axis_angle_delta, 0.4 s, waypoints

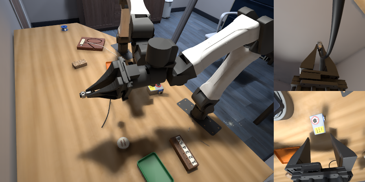R 155 75 80, -14 7 -99, 32 95 2, 66. L 461 157 232, 97 -25 0, 23 88 -42, 13. Camera 558 449 542, -47 -53 -70, -80 59 8

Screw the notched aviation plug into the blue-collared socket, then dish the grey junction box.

right position: -0.8 0.2 -2.2; rotation: -0.60 -0.07 0.79 1.8
left position: 0.1 0.3 0.0; rotation: -0.10 -0.12 0.99 0.3; gripper: 0.3
